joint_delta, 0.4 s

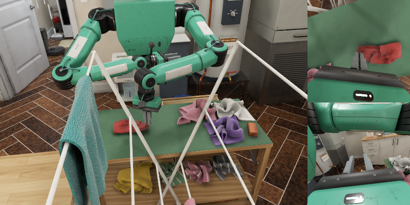R joints 61 28 -93 131 -133 4 -167, 278 148 1048, -21 98 0, 98 21 -1, 30. L joints 77 8 -86 74 -102 88 41, 634 -43 900, 0 -1 -100, -42 -91 1, 3. Torso joints 650. Base. Camera 1498 -81 1531, -85 7 -53, 10 99 -4

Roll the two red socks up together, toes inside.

L522491511513517525502499
